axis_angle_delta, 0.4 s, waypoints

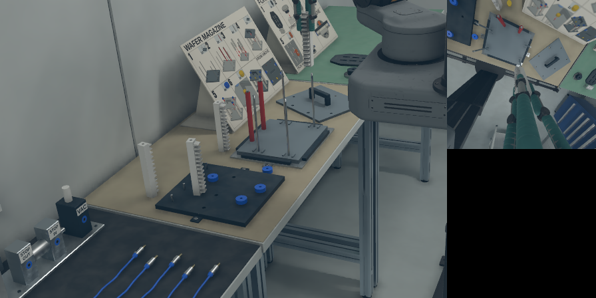R 406 -257 315, 0 0 -100, 90 -44 0, 23. Base. Camera -254 1369 841, 46 -77 -45, -88 -46 -10

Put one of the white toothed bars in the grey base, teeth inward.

position: -0.4 -0.8 -1.7; rotation: -0.87 0.09 0.49 0.5; gripper: 0.0
base: 0.0 0.1 0.0
